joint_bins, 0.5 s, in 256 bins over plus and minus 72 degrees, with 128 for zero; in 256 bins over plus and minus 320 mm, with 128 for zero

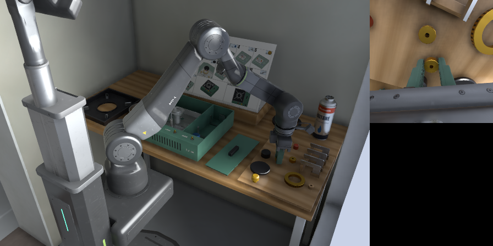R joints 42 49 75 0 56 22, 432 -428 27, 0 0 -100, -91 -43 0, 24. Torso joints 374. Base. Camera -581 -654 829, 71 45 -55, 53 -85 -1

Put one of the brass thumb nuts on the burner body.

119 112 139 128 133 132 33 128 128 128 128
